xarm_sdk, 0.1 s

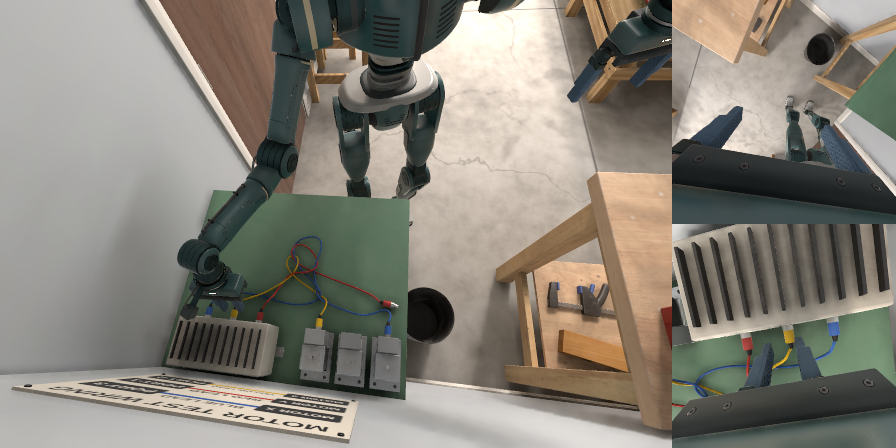R 532 -563 80, 31 -10 -94, -29 -96 0, 30. L 374 283 371, 0 0 -100, 0 -100 0, 110. Base. Camera 718 -259 838, -41 0 -91, 22 97 -10
right.set_servo_cartesian([532.1, -563.0, 80.3, 179.8, -19.2, -16.9])
right.set_gripper_position(236)
left.set_servo_cartesian([374.4, 283.2, 370.7, -180.0, 0.0, 0.1])
left.set_gripper_position(850)
base.move(0.0, 0.0, 0.0)

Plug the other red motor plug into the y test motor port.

right.set_servo_cartesian([535.5, -525.4, 100.3, 180.3, -18.9, -10.1])
left.set_servo_cartesian([374.4, 283.2, 370.6, -180.0, 0.0, 0.1])
